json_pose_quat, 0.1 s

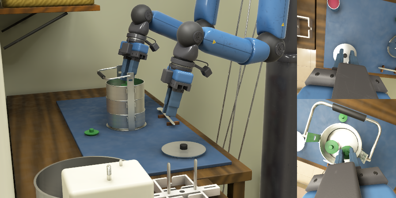R 492 -34 173, 30 17 -94, 50 -87 0, 20. L 458 299 142, 27 -1 -96, -3 -100 0, 20. Base. Camera 905 1519 523, -29 -92 -26, -95 30 -1
{"right": {"position": [0.492, -0.034, 0.173], "rotation": [0.046, -0.950, -0.255, -0.173], "gripper": 0.020}, "left": {"position": [0.458, 0.299, 0.142], "rotation": [0.003, 0.991, -0.017, 0.136], "gripper": 0.020}, "base": [0.000, 0.000, 0.000]}

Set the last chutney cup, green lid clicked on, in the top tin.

{"right": {"position": [0.483, -0.038, 0.192], "rotation": [0.047, -0.951, -0.255, -0.168]}, "left": {"position": [0.482, 0.273, 0.127], "rotation": [0.018, 0.983, -0.098, 0.157], "gripper": 0.032}}
